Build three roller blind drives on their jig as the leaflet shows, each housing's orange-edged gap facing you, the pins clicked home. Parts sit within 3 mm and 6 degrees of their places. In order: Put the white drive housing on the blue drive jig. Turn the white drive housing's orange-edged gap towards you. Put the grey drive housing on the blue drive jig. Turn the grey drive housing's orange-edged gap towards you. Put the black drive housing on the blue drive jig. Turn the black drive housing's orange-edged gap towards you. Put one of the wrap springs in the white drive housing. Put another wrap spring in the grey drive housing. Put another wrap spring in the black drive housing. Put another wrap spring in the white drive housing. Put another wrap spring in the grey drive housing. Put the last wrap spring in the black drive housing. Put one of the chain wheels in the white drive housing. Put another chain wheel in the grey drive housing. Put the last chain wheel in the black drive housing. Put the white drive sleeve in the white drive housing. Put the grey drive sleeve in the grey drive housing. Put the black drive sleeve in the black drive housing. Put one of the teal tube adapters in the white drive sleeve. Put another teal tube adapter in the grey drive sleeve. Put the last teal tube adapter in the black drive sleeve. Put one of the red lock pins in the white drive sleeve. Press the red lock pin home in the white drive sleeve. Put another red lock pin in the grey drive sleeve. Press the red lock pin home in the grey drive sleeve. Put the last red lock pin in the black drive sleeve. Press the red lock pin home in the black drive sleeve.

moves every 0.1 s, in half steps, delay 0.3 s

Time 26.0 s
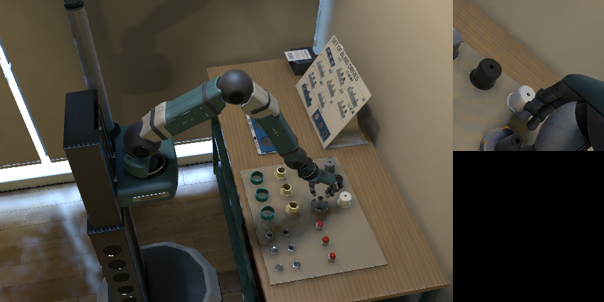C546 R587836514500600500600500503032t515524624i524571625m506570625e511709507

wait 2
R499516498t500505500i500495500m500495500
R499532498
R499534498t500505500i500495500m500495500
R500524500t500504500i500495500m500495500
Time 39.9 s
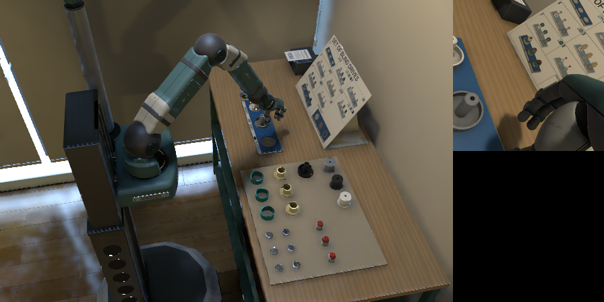C546 R553831602500600500578500563034t515522625i524570625m507571626e494707547

R554502402500522500500
R554504402500522500500
R554506402498520501500
R553506405498520501500
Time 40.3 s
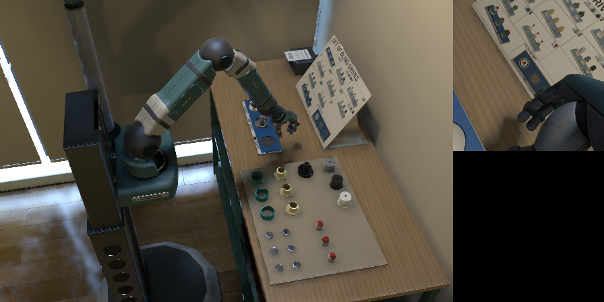C546 R564831583500600500586500551031t515523625i524570625m507570625e499706538

R546510417500518500500
R537512430499514498500
R525514452499508498500
R514514471500506500500
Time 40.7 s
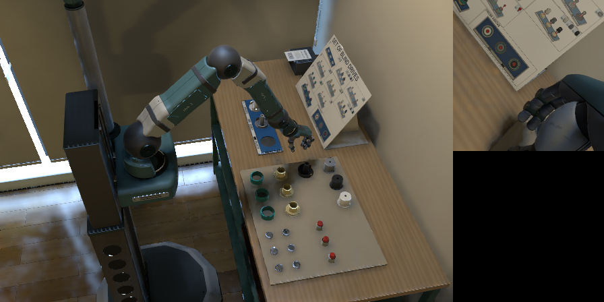C546 R575833564499600500593500537032t515523625i524570625m506570625e504707530

R506510486
R504504494
hold
hold
